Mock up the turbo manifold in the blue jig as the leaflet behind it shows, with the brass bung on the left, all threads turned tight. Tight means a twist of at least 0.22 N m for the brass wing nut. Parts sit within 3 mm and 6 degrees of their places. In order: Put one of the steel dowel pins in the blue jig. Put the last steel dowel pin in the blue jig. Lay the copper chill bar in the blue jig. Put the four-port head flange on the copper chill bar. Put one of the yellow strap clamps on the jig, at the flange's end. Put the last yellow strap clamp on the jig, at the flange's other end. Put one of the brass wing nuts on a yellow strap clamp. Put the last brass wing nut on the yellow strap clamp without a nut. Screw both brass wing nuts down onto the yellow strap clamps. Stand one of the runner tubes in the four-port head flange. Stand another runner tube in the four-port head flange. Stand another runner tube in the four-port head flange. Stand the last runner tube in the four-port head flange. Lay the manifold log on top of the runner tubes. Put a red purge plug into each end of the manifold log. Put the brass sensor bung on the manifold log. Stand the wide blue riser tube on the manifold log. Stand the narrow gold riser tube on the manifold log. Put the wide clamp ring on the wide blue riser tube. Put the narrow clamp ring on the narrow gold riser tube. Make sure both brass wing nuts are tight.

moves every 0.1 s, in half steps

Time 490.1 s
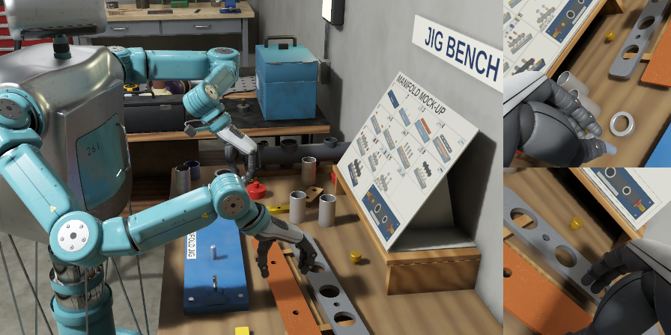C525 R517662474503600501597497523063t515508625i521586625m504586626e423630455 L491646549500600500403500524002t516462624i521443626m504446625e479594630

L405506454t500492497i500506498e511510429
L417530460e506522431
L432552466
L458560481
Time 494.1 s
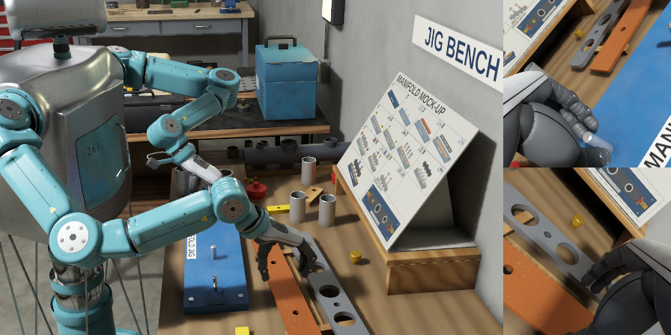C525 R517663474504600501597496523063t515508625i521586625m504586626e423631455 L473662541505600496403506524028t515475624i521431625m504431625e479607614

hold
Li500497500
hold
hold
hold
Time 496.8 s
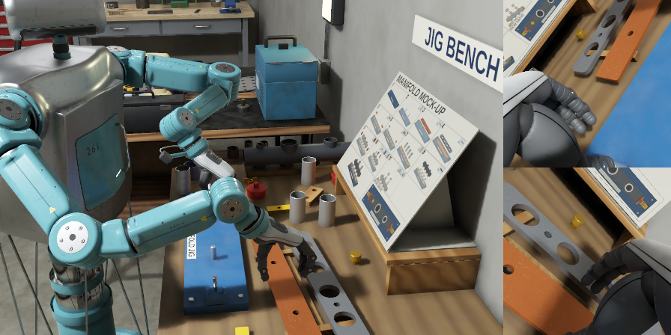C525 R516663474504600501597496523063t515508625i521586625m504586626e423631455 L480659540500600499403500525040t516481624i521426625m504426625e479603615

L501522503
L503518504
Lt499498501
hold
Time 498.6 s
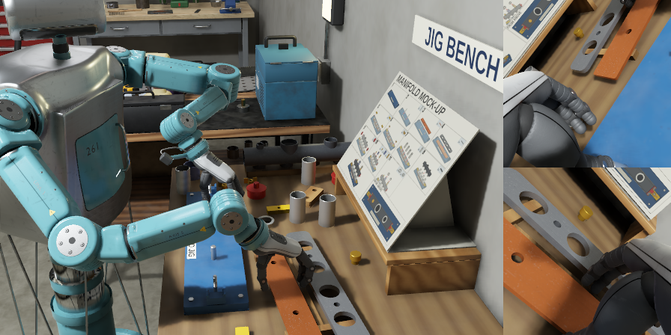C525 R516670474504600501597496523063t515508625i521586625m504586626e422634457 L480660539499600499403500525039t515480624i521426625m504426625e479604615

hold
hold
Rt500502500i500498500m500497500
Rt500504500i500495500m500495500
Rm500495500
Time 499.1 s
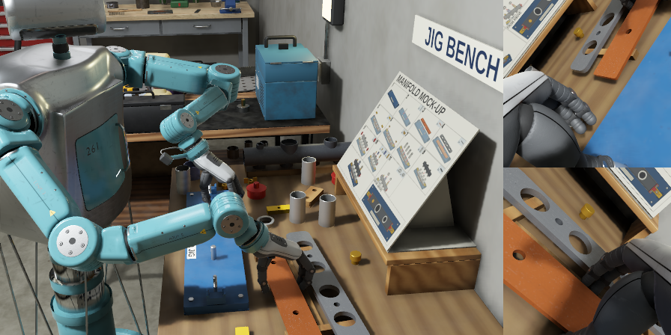C525 R516670474504600501597496523060t515509625i521584625m504584626e421634457 L480660539500600499403500525039t515480624i521426625m504426625e479604615

Rt500504500i500495500m500495500
Rt500504500i500501500m500500499
Rt500499500i500500499m500499500
R500502500t501519497i500487498m500492498
Rt503538490i499473495m500485497
Rt505551480i499464491m500480494
hold
Rt505551479i499463489m501478494
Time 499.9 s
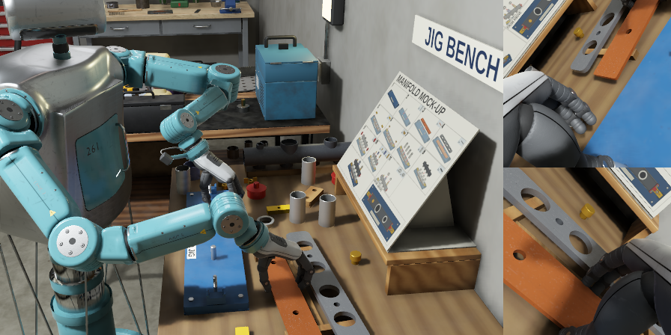C525 R516671474504600501597496523051t515515624i521581625m504582625e421634457 L480660539500600499403500525039t515480624i521426625m504426625e479604615

R503502499
hold
Lt499497500
L503506504
L503480504e503482499
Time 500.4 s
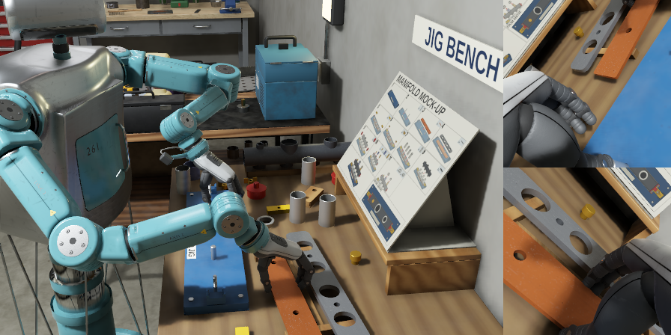C525 R516671475504600501597496523051t515515624i519580625m504581625e422634457 L480659540499600500403499524037t515479624i521426625m504426625e479603615

L511454510e504466509
L520436517t500501500e504458527
R498486499500502500500 L537444532t501502500e500464545
R496456503 L557460547e495472567
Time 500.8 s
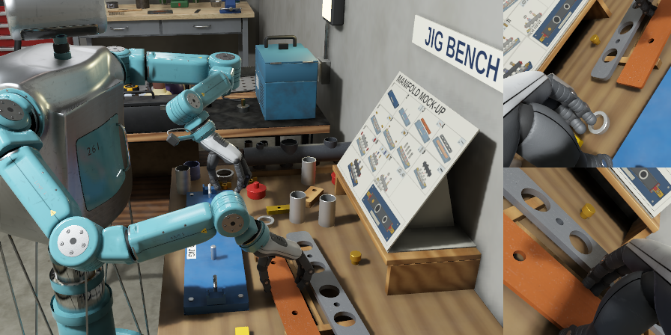C525 R516670474502600500597498523051t515514625i519580625m504580625e422634457 L486648545501600500403501524038t515479624i521426625m504426625e480596621

R487430516501504498500 L566472556t500502500e490480573
R470424536 L568478561t500501500e485482573
R452452554500504500500t503520489i501480492m500486497 L563482557
R443474563499506502500t498479511i502511505m499508506 L555486546
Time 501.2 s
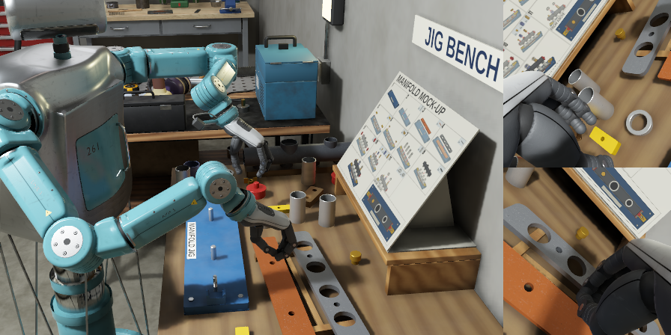C525 R509656483504600501598496520000t517551615i520558621m505556619e420633454 L500643557501600500403501524039t515480624i521426625m504426625e477592636

R461490545t498483511i502507505m499505506 L532494525
R485498517t498487508i501504503m499503504
R499502502t500500502i501498501m500497501
Rt500505500i500495500m500495500
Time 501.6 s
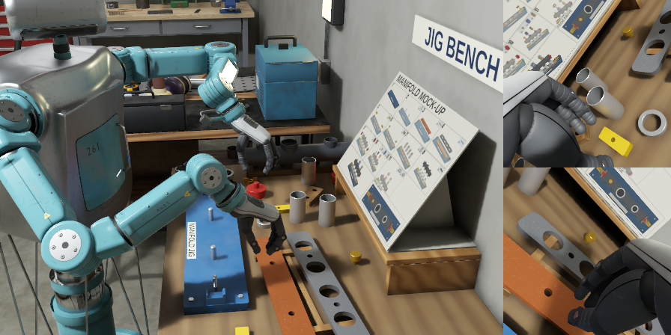C525 R505656487503600500598497518009t515537624i521562625m504561625e419635454 L502643559501600500403501524039t515480624i521426625m504426625e476592639

Rt500506500i500495500m500495500
Ri500495500m500495500 L500500500
R502500496t500496500i500499500m500501500 L500498500
R514496480t500487500i500507500m500508500 L500478500
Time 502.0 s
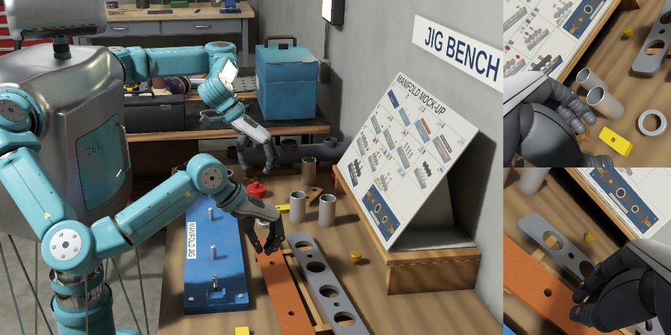C525 R506656486503600500598497519004t515539624i521558625m504558625e419635454 L502642559501600500403501524039t515480624i521426625m504426625e476592639

R529494461t500482500i500513500m500514500 L500458500
R541504447t500481500i500517500m500517500 L500464500
R544518444t500481500i500518500m500518500 L500486500
R532532458t500483500i500516500m500516500
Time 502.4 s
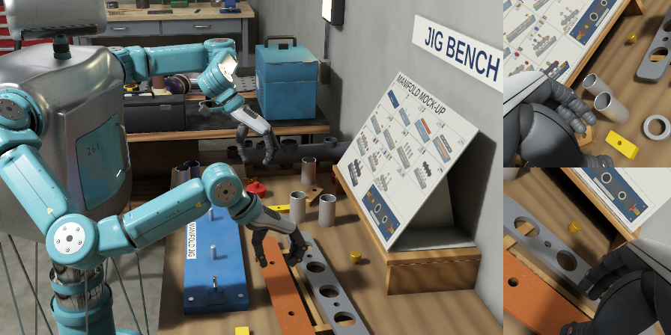C525 R514657476503600501598497519047t515516625i521579626m504578625e422631454 L502637559501600500403501524039t515480624i521426625m504426625e476589639

R515542479
R504532493m500505500
R501514498
hold
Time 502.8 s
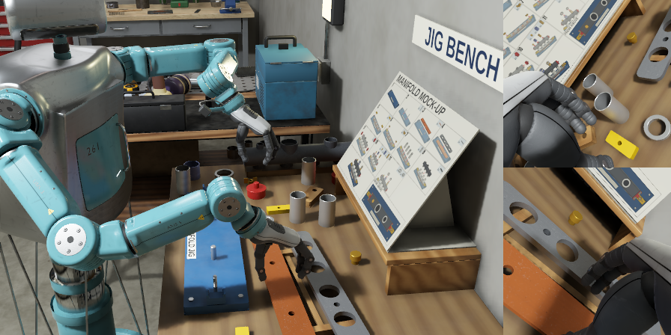C525 R515663474503600501598497519063t515508625i521586626m504586625e422632455 L502637559501600500403501524039t515480624i521426625m504426625e476589639

R500500500500498500500
hold
hold
R500518500
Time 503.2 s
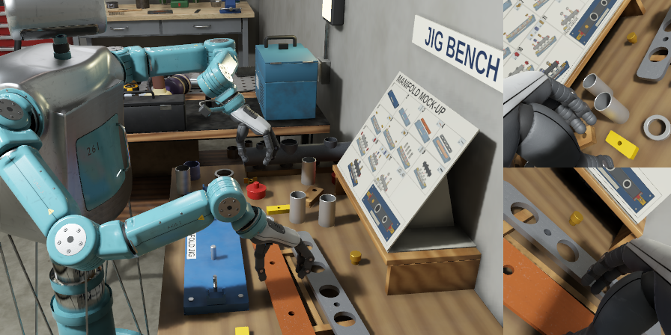C525 R515663474503600501598497519063t515508625i521586626m504586625e422632455 L502637559501600500403501524039t515480624i521426625m504426625e476589639

R500536500
R499542502
R499534502
R499520502
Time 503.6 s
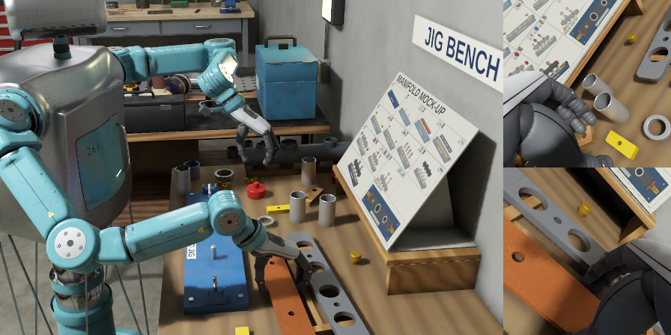C525 R515671474503600501598497519063t515508625i521586626m504586625e420635456 L502637559501600500403501524039t515480624i521426625m504426625e476589639

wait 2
Rt500503500i500498500m500497500
Rt500505500i500495500m500495500
Rm500495500
Rt500504500i500495500m500495500
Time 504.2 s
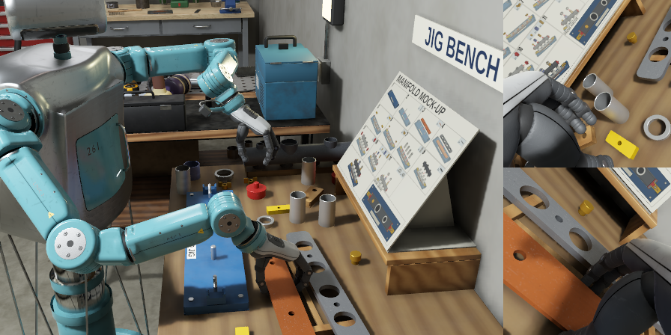C525 R515671474503600501598497519056t515511625i521582626m504582625e420635456 L502637559501600500403501524039t515480624i521426625m504426625e476589639

Rt500500499i500499500m500499500
R498500499t501520497i499488498m500494498
Rt503540490i499475495m500487497
Rt505552481i499465490m501481495
Rt505550481
Rt505552479i499463489m501478494
hold
Rm500478494
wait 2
R501496498
R501494498
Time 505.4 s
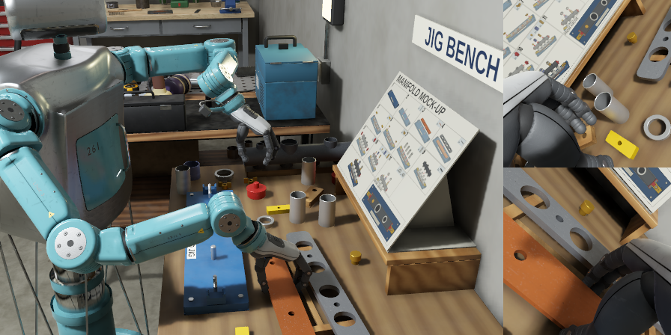C525 R515671474503600501598497520051t515515625i520581625m504581625e420635456 L502637559501600500403501524039t515480624i521426625m504426625e476589639

R501488498
R500482500
R500474500
R501470503
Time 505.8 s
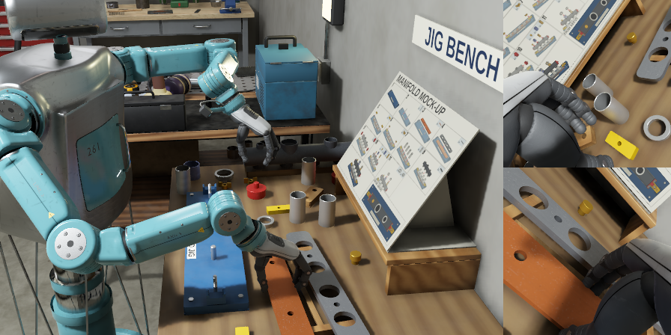C525 R515669474502600501598498519051t515514625i520580625m504580625e420634456 L502637559501600500403501524039t515480624i521426625m504426625e476589639

R502474501
R500478500501500498500
R500484500
hold
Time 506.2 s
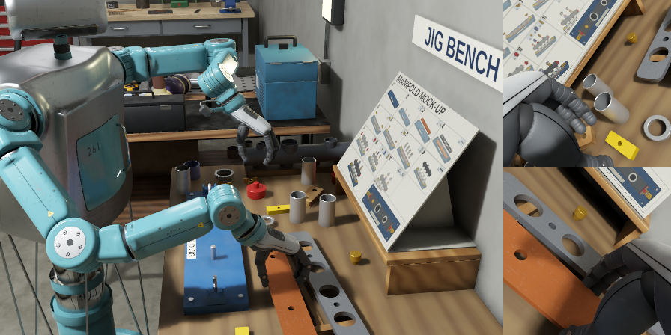C525 R515666474503600501598496519051t515514625i520580625m504580625e421634455 L502637559501600500403501524039t515480624i521426625m504426625e476589639

hold
R499482502
R496468503
R495454506498502499500
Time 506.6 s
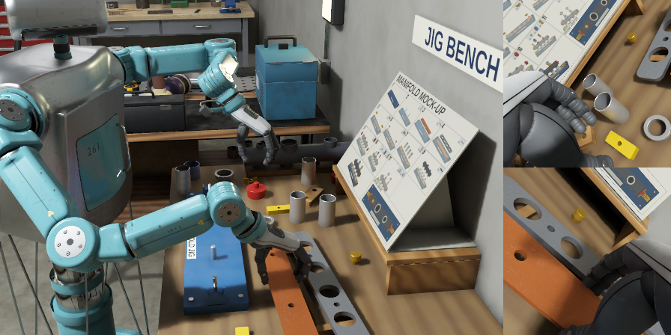C525 R515664474503600501598497519051t515514625i520580625m504580625e421633455 L502637559501600500403501524039t515480624i521426625m504426625e476589639

R489450512
R478450525
R467454539500502500500
R454466555
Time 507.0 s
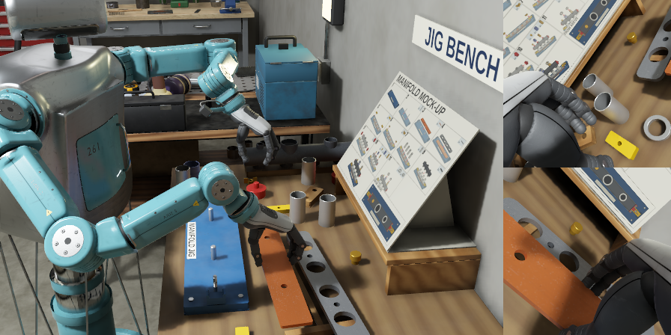C525 R511656479504600500598496518051t515514625i520580625m504580625e420632454 L502637559501600500403501524039t515480624i521426625m504426625e476589639

R447478565498502499500
R441486571497502501500
R440486573499504502500
R438486574
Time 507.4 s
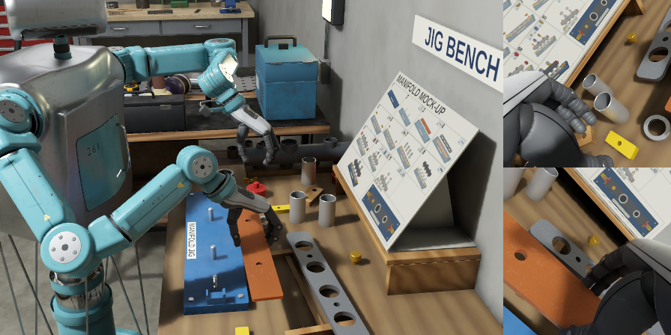C525 R499653493503600499599497516051t515514625i520580625m504580625e417637455 L502637559501600500403501524039t515480624i521426625m504426625e476589639

R438486574500502500500
R438486574498502499500
R440486573
R441488571499502502500
